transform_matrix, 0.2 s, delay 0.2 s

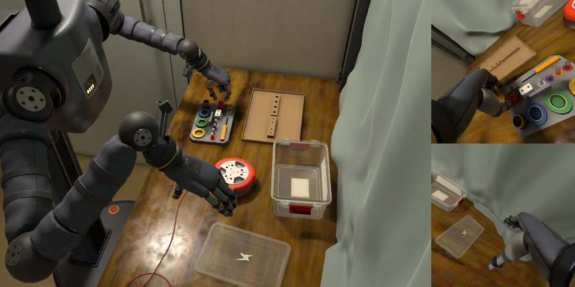R 490 -312 383, 0 0 -100, 100 0 0, 96, tips 15 -12 123, 21 106 124, 4 106 125, -13 107 122, -28 104 102. L 389 383 70, 4 0 -100, -100 1 -4, 13, tips 15 -27 124, 15 -67 125, 7 -43 74, -10 -40 66, -21 -39 59. Base. Camera 646 -854 1123, -16 68 -72, 98 19 -4
right matrix: 0.000 1.000 -0.001 0.490 1.000 0.000 0.001 -0.312 0.001 -0.001 -1.000 0.383; gripper: 0.096; thumb: 0.015 -0.012 0.123; index: 0.021 0.106 0.124; middle: 0.004 0.106 0.125; ring: -0.013 0.107 0.122; little: -0.028 0.104 0.102
left matrix: -0.015 -0.999 0.042 0.389 -1.000 0.014 -0.003 0.383 0.003 -0.042 -0.999 0.070; gripper: 0.013; thumb: 0.015 -0.027 0.124; index: 0.015 -0.067 0.125; middle: 0.007 -0.043 0.074; ring: -0.010 -0.040 0.066; little: -0.021 -0.039 0.059
base: 0.000 0.000 0.000

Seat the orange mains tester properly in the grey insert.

right matrix: 0.000 1.000 0.000 0.490 1.000 0.000 0.000 -0.312 0.000 0.000 -1.000 0.383
left matrix: -0.288 -0.957 0.039 0.393 -0.958 0.288 -0.011 0.372 -0.001 -0.040 -0.999 0.076; gripper: 0.011; thumb: 0.014 -0.026 0.124; index: 0.015 -0.067 0.126; ring: -0.010 -0.040 0.067; little: -0.021 -0.039 0.060
